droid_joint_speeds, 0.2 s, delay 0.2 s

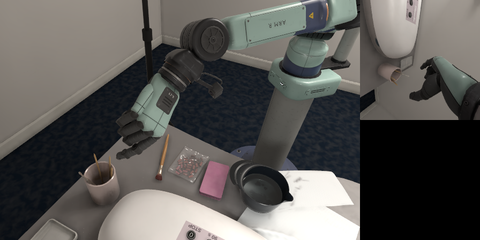R joints -56 65 -66 57 -100 -37 76, 760 363 214, 72 -32 -62, 27 95 -18, 54, tips 15 0 125, 15 93 126, 7 44 74, -10 40 66, -21 39 60. Camera 761 732 573, -22 -71 -67, -96 28 2

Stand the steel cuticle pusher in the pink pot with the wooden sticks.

done
